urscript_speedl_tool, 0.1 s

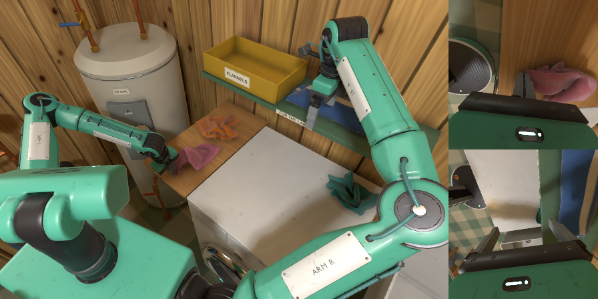R 250 463 538, 2 100 0, 65 -1 76, 110. L -248 884 661, 14 98 15, 64 -21 74, 2. Base. Camera 899, -2 75 66, 100 3 0

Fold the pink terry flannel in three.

speedl(in_tool([0.000, 0.000, 0.000, 0.00, 0.00, 0.00]), a=5) # right
rq_move(1) # right
speedl(in_tool([-0.001, -0.004, 0.004, 0.00, 0.00, 0.00]), a=5) # left
rq_move(254) # left
set_base([0.000, 0.000, 0.00])
